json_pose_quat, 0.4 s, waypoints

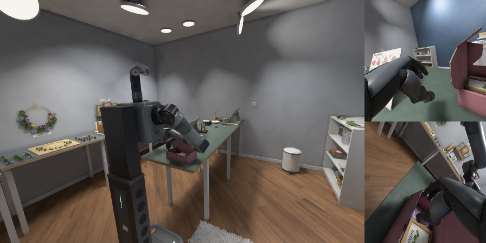R 439 72 111, 22 0 -98, 8 100 2, 50, tips 17 14 123, 27 80 124, 6 80 125, -16 81 121. L 657 222 157, -6 -64 -77, -69 58 -43, 49, tips 18 -14 124, 27 -80 125, 6 -80 125, -16 -81 121. Base. Camera -640 -726 649, 83 52 -20, 52 -85 -4
{"right": {"position": [0.439, 0.072, 0.111], "rotation": [0.109, 0.042, 0.993, 0.004], "gripper": 0.050, "thumb": [0.017, 0.014, 0.123], "index": [0.027, 0.080, 0.124], "middle": [0.006, 0.080, 0.125], "ring": [-0.016, 0.081, 0.121]}, "left": {"position": [0.657, 0.222, 0.157], "rotation": [0.153, 0.340, -0.877, 0.303], "gripper": 0.049, "thumb": [0.018, -0.014, 0.124], "index": [0.027, -0.080, 0.125], "middle": [0.006, -0.080, 0.125], "ring": [-0.016, -0.081, 0.121]}, "base": [0.000, 0.000, 0.000]}

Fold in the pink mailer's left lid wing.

{"right": {"position": [0.439, 0.073, 0.082], "rotation": [0.113, 0.042, 0.993, 0.002], "thumb": [0.017, 0.013, 0.123], "index": [0.026, 0.081, 0.124]}, "left": {"position": [0.657, 0.221, 0.158], "rotation": [0.153, 0.343, -0.877, 0.301], "thumb": [0.017, -0.014, 0.124], "index": [0.027, -0.079, 0.125], "middle": [0.006, -0.079, 0.125]}}
